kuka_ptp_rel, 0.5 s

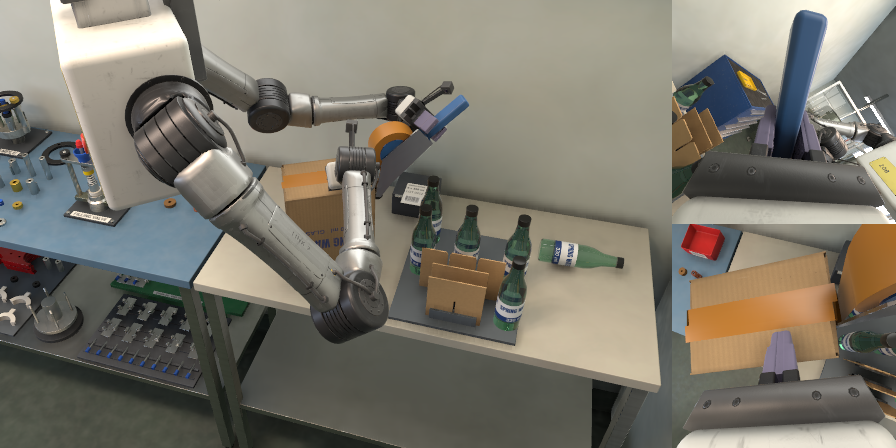R joints 32 27 -62 115 49 -61 -11, 397 27 1176, 14 67 -73, 98 -20 1, 0. L joints 39 7 -23 53 119 -77 -44, 614 28 1255, -1 -99 17, -64 14 75, 22. Torso joints 677. Base. Camera -27 -1029 2039, 27 71 -66, 93 -37 -3

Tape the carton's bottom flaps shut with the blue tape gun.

L: PTP_REL {A1 -4.27, A2 1.48, A3 1.68, A4 9.92, A5 -0.28, A6 0.47, A7 -3.86}
L: GRIP(0.4)
